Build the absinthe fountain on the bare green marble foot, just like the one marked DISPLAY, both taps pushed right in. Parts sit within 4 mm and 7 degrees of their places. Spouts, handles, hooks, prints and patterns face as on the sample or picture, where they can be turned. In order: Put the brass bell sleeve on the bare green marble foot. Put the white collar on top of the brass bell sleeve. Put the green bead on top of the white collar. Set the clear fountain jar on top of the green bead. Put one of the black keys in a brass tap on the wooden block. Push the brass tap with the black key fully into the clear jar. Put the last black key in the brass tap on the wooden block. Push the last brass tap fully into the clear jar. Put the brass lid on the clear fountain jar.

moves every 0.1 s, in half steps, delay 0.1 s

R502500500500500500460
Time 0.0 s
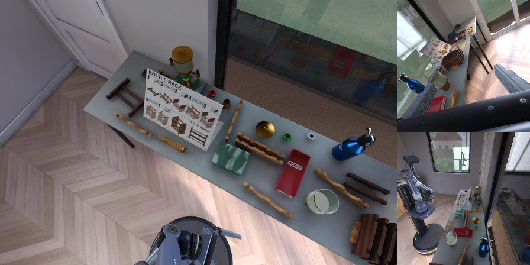C568 R518708225594526478471528408110e473623192

R506502506500502500460
R513502515498504500460
R523506531500502502460
R532512549502494508500
R533516555505484514500
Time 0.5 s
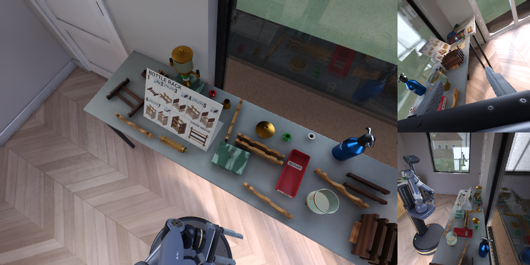C568 R522710232593529478470527408070e472623198

R526516549505476518500
R520514543503470518500
R514512537501466518500
R510512534501464518500
R507512530499464516500
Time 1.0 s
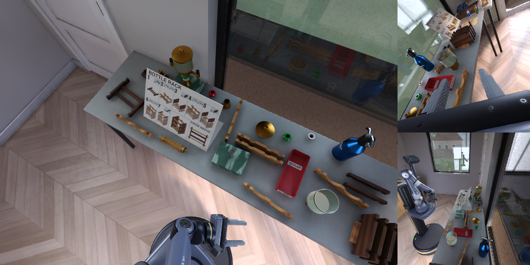C568 R528714244589545507495525403057e472623187

R507512530495464512500
R505510528492466510500
R503510526490466508500
R503508524488464505500
R503508522486464503500
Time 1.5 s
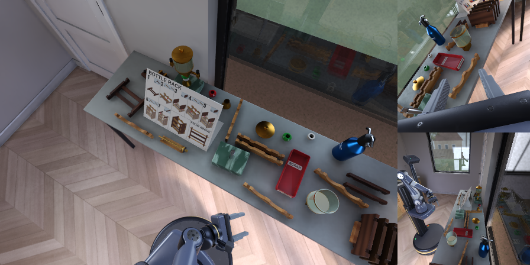C568 R529716251580553528522518404057e468625177

R501508520486466501500
R499508518486466501500
R499508518484466499500
R501506516486466499500
R501508516486466499500
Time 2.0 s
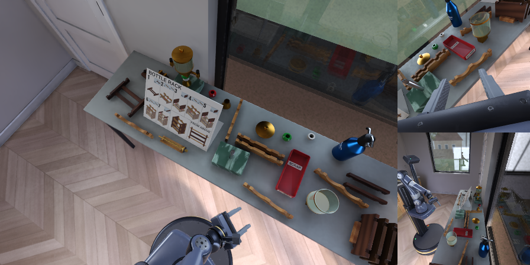C568 R529718256569558544552504415057e462625175

R499508516488466499500
R497508518488466499500
R497508520494468504500
R497510520501472512500
R495510520505474518500
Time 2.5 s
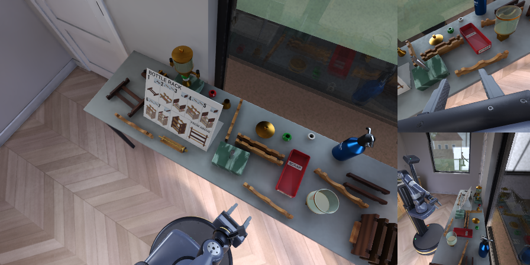C568 R528721261551563558575500434057e459625181

R495508518509478520500
R495506516507474512500
R495504514500468502500
R495504512496464496500
R494506510496464494500
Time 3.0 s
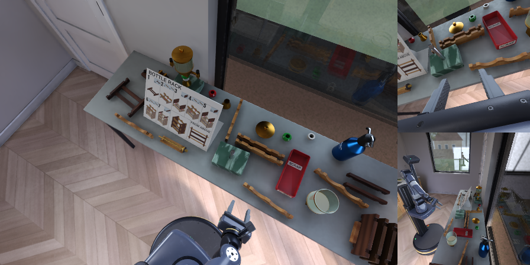C568 R527723265528565570590507457057e463623189

R494506510500464494500
R494504510500464496500
R494502510502464496500
R492504508504462496500
R494504508504464496500
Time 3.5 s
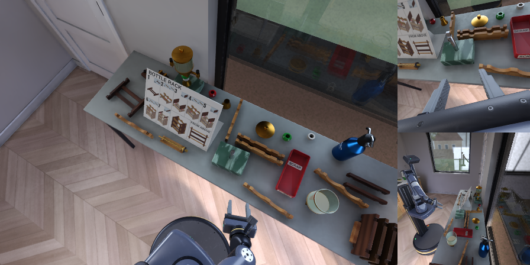C568 R525724268503564577600502494057e473623196

R494504508506468496500
R494502506506474498500
R498500504504482500500
R498500500
R500500500500498500500
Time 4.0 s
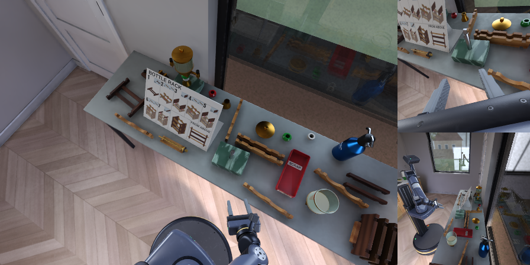C568 R524725269491562578599500511057e481623200

hold
hold
hold
B503503500
B511510500
B522520500
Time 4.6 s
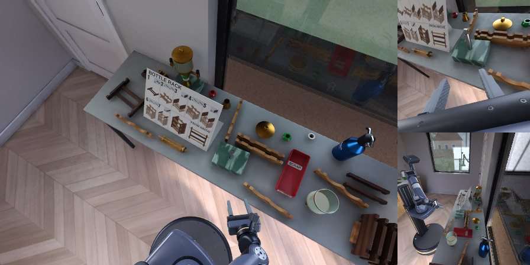C568 R524725270491561578599500511057e481623203

B531528500
B537535500
B542538500
B544540500
B542538501
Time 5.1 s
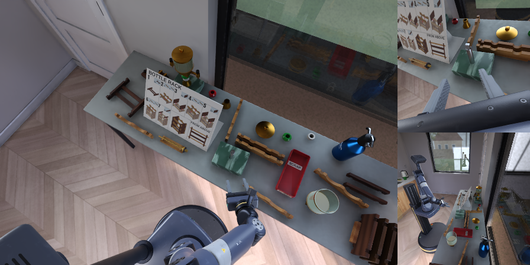C568 R524725296491562578599500511057e482623231

B536534501
B530528500
B521520500
B510509500
hold
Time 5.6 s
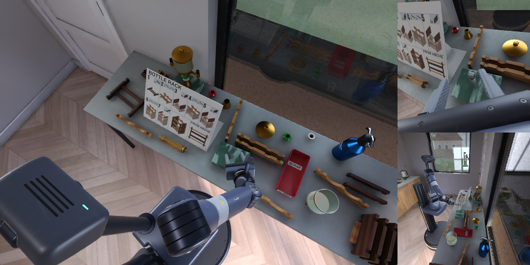C568 R524725320491562578599500512057e482623250

hold
hold
hold
hold
hold
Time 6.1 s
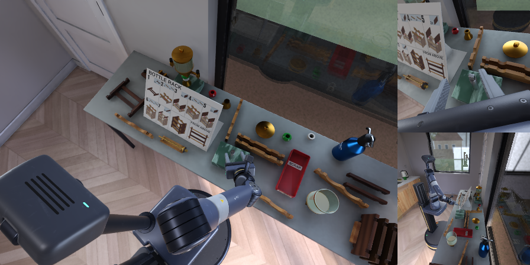C568 R524725319491562578599500511057e482623249

R500502510
R503508526
R506514550
R509520570
R512524586
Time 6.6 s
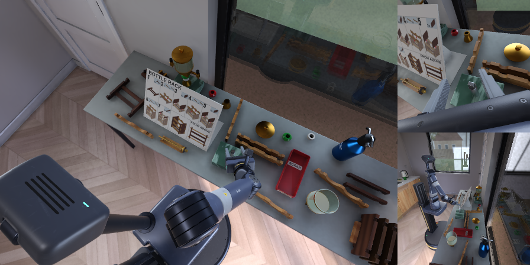C568 R525728329491562578599500512057e488624255

R512526594
R511528598
R510528596
R509528598
R508528596
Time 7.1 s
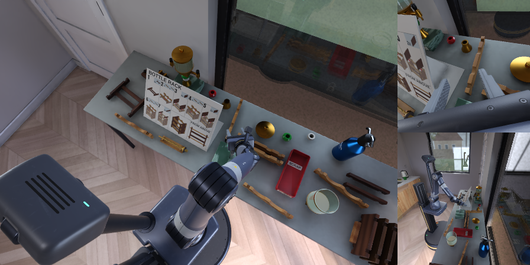C568 R528736358490562578599501512057e500631273

R507530598
R507532598
R502534594
R498536594
R496538592
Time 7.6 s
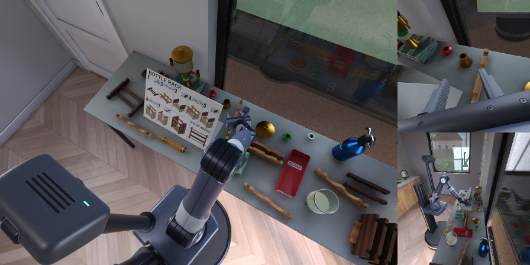C568 R529745383490562578599501512057e505643293

R492540590
R488544589500500498500
R486544581
R487548573
R491550558502500500500
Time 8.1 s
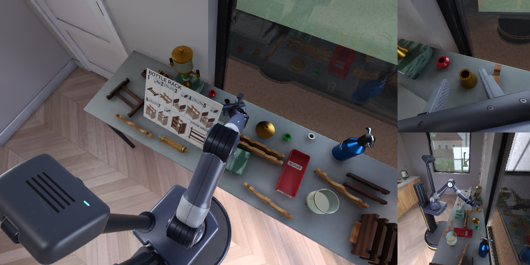C568 R526758406491562578599500512057e506658310

R496540536
R499526518
R500510506
hold
hold
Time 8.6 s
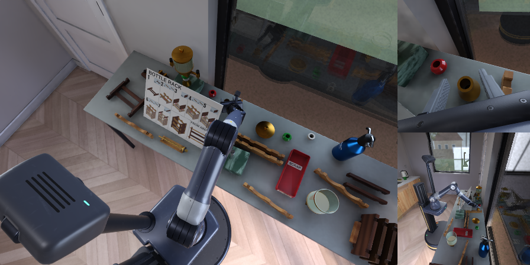C568 R525765412491562578599500512057e507665315

hold
hold
R502498496
R502496494
R500496494
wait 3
R498506500
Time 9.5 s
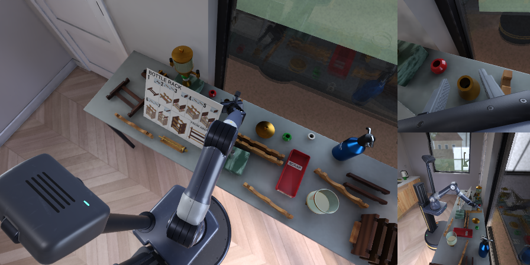C568 R525764412491562578599500512057e507665314

R498514502
R496526504
R496532506
R496528506
R498516504
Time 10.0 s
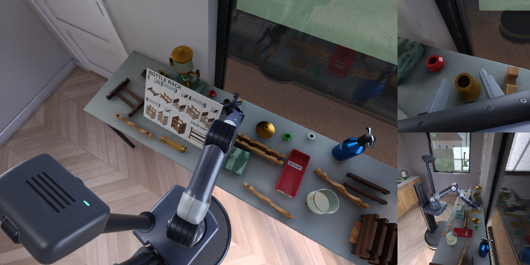C568 R525771413491562578599500512057e507670318

R498508500
hold
R500496498
R500496498500500500460
R500498498500500500460
R500498498500500500460
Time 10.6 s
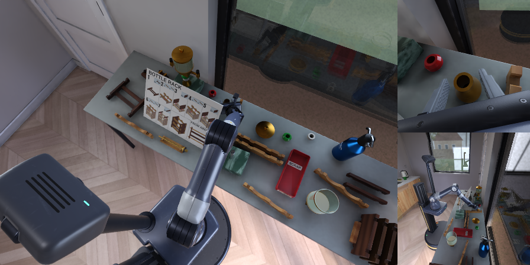C568 R524773414491562578599500512050e507672318

R500498498500500500460
R500498498500500500463
hold
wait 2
R500486498
R500470496
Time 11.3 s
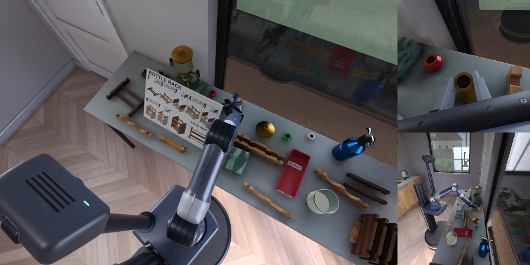C568 R524773414491562578599500512032e507671318

R501448484
R502436466502498500500
R505436440502494500500
R508444420500492500500
R510446409500490500500
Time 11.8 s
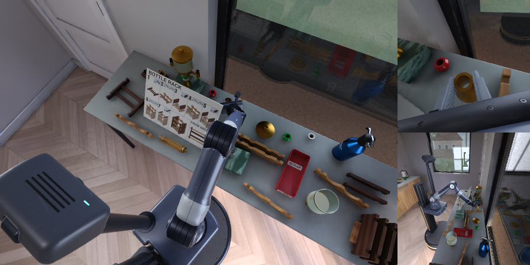C568 R525759404489561578599500515032e507657308

R508448408500490500500
R508448406500490502500
R508448404500490502500
R508448404500490500500
R508448406500490500500
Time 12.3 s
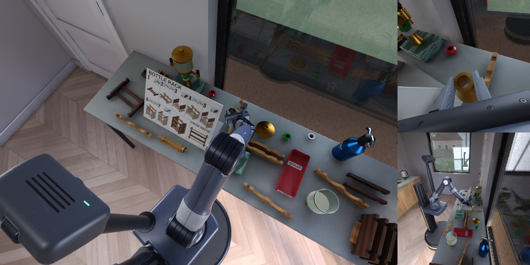C568 R527744377481561577597500524032e507642289

R510448405500490500500
R510448405500490500500
R508452406500490500500
R508454404500490500500
R510458403500490500500
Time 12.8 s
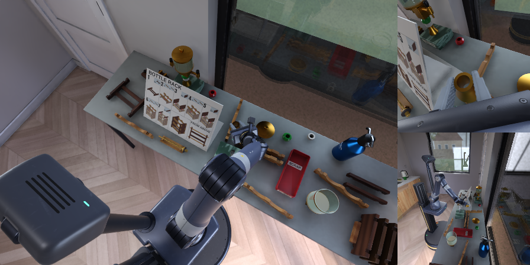C568 R530730351475562575595500533032e502631270

R509462401500490500500
R509470399500490500500
R509478397500490500500
R509494397500490502500
R508508406500490502500
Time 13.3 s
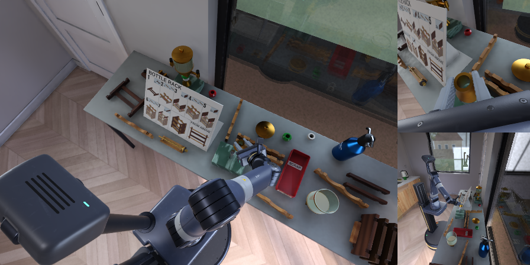C568 R532724327469561572592499540032e498627257

R505518428500492500500
R500520454500494500500
R495518482
R492514502
R492508506
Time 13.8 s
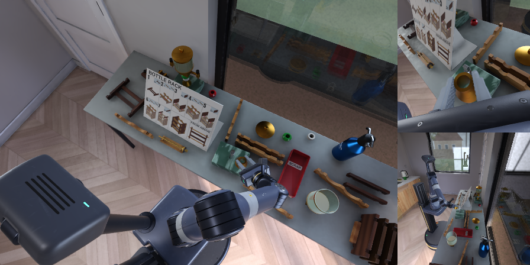C568 R532728313465561571589500545032e501628255

hold
hold
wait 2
R500498500
R500500502
hold
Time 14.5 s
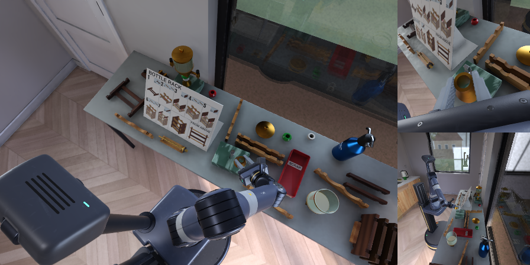C568 R531729314465561571589500545032e501628255

hold
hold
R494500510
R489500525
R482502541
R478504553
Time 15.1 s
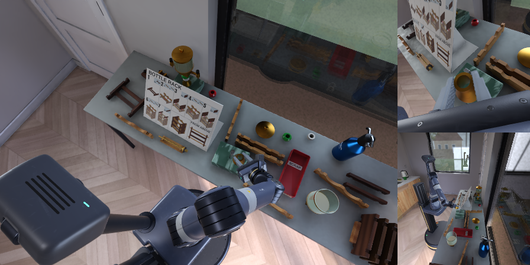C568 R529730320465561571589500545032e501628257

R478508551500500500500
R482514541
R491524522
R496532506
R500534498500500500500
